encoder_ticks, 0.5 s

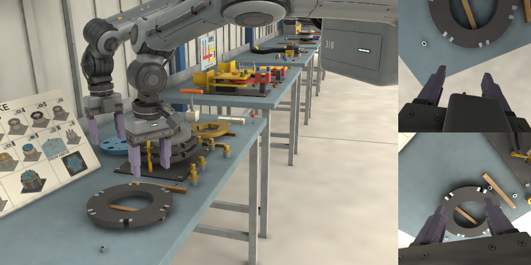R joints 99 24 -127 55 -65 30 12, 632 -290 174, -2 8 -100, -93 -38 -1, 64. L joints 97 -2 -113 70 -67 14 96, 532 -45 176, 3 -6 -100, -92 -38 -1, 64. Torso joints 488. Base. Camera 575 770 523, -18 -93 -32, -98 20 -3
3174,2319,604,2676,1311,2385,2190,64,3157,2025,766,2845,1285,2206,3146,64,488,0,0,2048

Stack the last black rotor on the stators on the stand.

3038,2272,591,2545,1406,2386,2172,64,3051,1971,687,2740,1366,2169,3118,64,488,0,0,2048
